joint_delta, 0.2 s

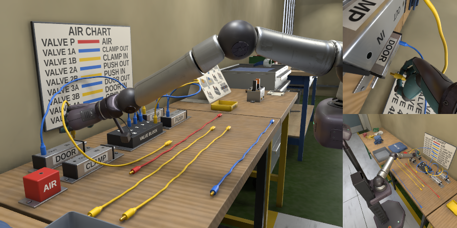R joints -33 77 -28 47 -12 -12 -35, 859 286 89, 85 -32 -42, 35 94 -1, 2, tips 18 35 106, 19 58 108, 6 45 62, -10 42 56, -22 42 51. Torso joints 719. Base. Camera 126 968 366, 46 -86 -24, -88 -47 -2

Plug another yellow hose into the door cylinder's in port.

R499510494496512493501498t502516491i502484490m500500500r500499501l500500500 B500500500
